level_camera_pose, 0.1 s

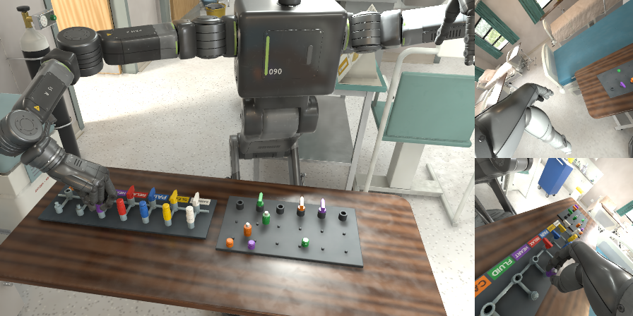R -308 557 622, 0 100 1, 100 0 7, 2, tips 7 38 123, 25 52 125, 6 59 125, -10 43 56, -22 42 51. L 439 250 743, 0 100 0, -9 0 100, 96, tips 15 12 123, 21 -106 124, 4 -106 125, -13 -107 122, -28 -104 102. Base. Camera 1476, 0 57 82, 100 0 0
R423639405500600501600500507002t500500500i500500500m500500500r500500500l500500500 L610562436500600500491500600096t500500500i500500500m500500500r500500500l500500500 B500500500

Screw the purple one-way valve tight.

R423639405501600500599499490000t517519493i497493496m500488494l501500501
